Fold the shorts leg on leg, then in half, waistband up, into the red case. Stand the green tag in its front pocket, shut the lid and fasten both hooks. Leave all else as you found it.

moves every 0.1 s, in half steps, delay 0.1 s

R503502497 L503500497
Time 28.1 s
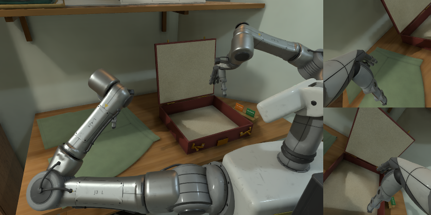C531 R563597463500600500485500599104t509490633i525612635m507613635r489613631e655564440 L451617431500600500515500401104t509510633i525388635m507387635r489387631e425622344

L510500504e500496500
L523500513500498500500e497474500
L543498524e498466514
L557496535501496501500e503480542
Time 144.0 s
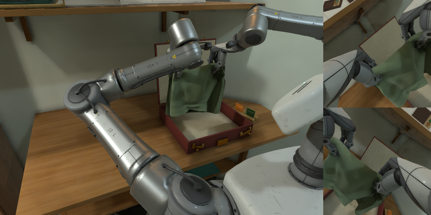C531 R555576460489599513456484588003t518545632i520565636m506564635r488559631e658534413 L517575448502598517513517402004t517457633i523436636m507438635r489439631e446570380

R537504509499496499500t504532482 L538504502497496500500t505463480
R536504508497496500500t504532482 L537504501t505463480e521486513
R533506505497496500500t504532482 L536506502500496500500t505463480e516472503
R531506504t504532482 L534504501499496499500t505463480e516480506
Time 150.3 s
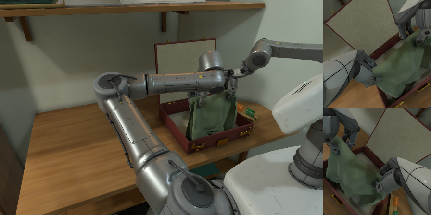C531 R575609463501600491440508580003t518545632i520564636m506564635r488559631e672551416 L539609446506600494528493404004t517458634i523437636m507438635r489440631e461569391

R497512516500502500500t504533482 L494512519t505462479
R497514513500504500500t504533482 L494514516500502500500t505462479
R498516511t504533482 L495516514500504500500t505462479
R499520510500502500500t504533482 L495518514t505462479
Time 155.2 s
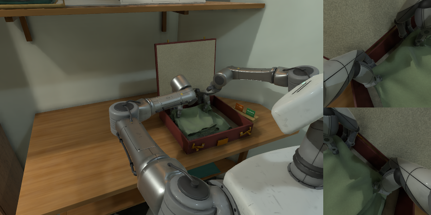C531 R560650502504599486447514584003t518545632i520564636m506564635r488559631e641578438 L523650487507599487521485403004t517458634i521437636m507439635r489440630e467597398

Rt504533482 Lt505462479
R504500496501500501500t504532483m500487495 L500500497t505463481m499511495
R505500494503500503500t502521490i502481492m500491496r500499499 L502500494501500501500t503474488i501519492m499508496r500501500
R506498490504500501500t500503499i504492498m500497499r500504500 L504498490504500501500t500492497i502508497m500502499r500498500
R505498488504500501500t498490502i503502500m500503500r500508501 L505498488504500501500t499506500i502497499m500496500r500493501
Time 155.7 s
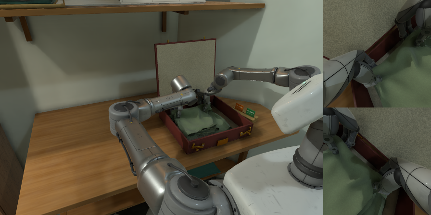C531 R561650501503599488447512584005t517543633i523564636m506564636r488561631e643577437 L523650486507599488521487403005t517460634i524438636m507438635r489438631e466598398

R506496490503502503500t499492502i503501500m500500499r501505501 L506496490504500501500t500502500i501499500m500499500r500498500
R508498491503502503500t498490501i502505499m500503499r501506500 L505496491504500501500t499505500i501497500m500497500r500496500
R505498491504500504500t499495500i501502499m500501500r500501500 L505496491504500501500m500498500r500498500
R502496491t499495500i501505499m500504500r500503500 L504496493504500501500t499507500i500494500m500494500r500495500
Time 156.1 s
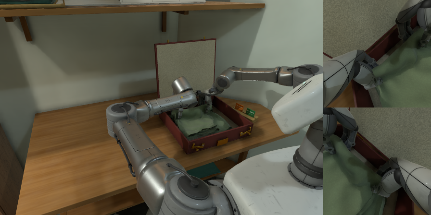C531 R561650500501600490447509585018t516533635i525567635m506567635r489568631e645576436 L523650484506599491521490403014t516465634i525434635m507434635r489434631e465598397

R504494493503500503500t500499500i500502500m500502500 L504496493504500501500t500502500i500497500m500498500r500499500
R505494494506500502500t500497500i499504501m500505500r500505500 L504494496504500501500t499503500i500495500m500496500r500496500
R504494496t500499500i499502501m500503501r500503500 L504494496504500501500t500501500i500498500m500498500
R501492496503502503500t499496500i500505500m500505500r500505500 L504492496504500501500t499505500i500496500m500495500r500494500
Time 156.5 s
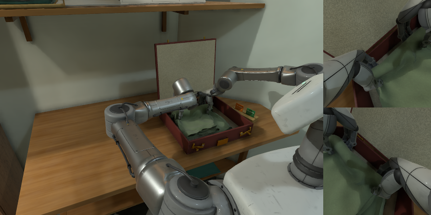C531 R562649499499600494447505585026t515529634i525572636m506572635r489572632e647575435 L524649484505600495521494402024t515469634i525428635m507429636r488429631e463598396

R501490496t500499500i500501500m500501500r500501500 L503490497t500502500i500499500m500498500r500498500
R503484497503502500500t499496500i500504500m500504500r500504500 L503484497501500501500t499504500i500497500m500496500r500496500
R504478498504504501500t500499500i500501500m500501500r500501500 L503480497503500503500t500501500i500499500m500499500r500499500
R503474497t499496500i500504500m500504500r500504500e493486499 L503476497t499504500i500496500m500496500r500496500
